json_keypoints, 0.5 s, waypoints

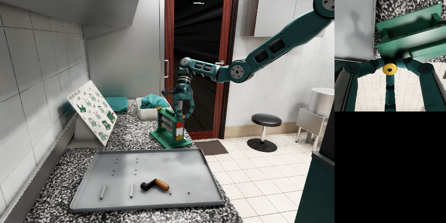R 421 364 1005, 0 0 -100, 87 -49 0, 28, tips 0 -23 152, 19 11 153, -19 11 153. Base. Camera -486 631 1358, 92 -20 -33, -21 -98 1
{"arm": {"points": [420.4, 364.4, 1124.6, 399.7, 376.1, 1004.6, 441.4, 352.7, 1004.7], "thumb": [0.0, -22.9, 152.2], "index": [18.9, 10.9, 152.5], "middle": [-18.9, 10.9, 152.6]}, "base": [0.0, 0.0, 0.000]}

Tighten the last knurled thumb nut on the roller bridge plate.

{"arm": {"points": [420.4, 364.6, 1124.7, 420.1, 378.2, 1004.6, 420.7, 349.7, 1004.8], "thumb": [0.0, -4.1, 143.3], "index": [-4.4, -2.5, 138.2], "middle": [4.3, -3.0, 138.4]}, "base": [0.2, 0.0, 0.000]}
